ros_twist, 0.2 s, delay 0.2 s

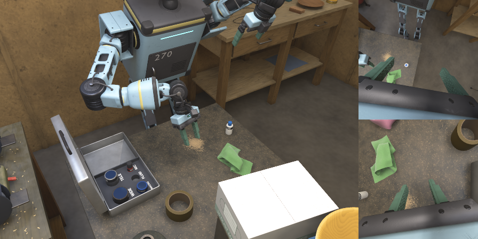R 548 -164 125, 39 8 -92, 22 -97 1, 50. L 464 134 444, -42 -1 -91, -1 100 -1, 110. Base. Camera 1238 -627 930, -66 39 -65, 51 86 0

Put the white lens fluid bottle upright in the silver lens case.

right_twist: {linear: {x: -0.040, y: 0.192, z: -0.001}, angular: {x: -0.01, y: 0.03, z: 0.31}}
right_gripper: {position: 0.050}
left_twist: {linear: {x: 0.000, y: 0.000, z: 0.000}, angular: {x: 0.00, y: 0.00, z: 0.00}}
left_gripper: {position: 0.110}
cmd_vel: {linear: {x: 0.000, y: 0.000}, angular: {z: 0.00}}
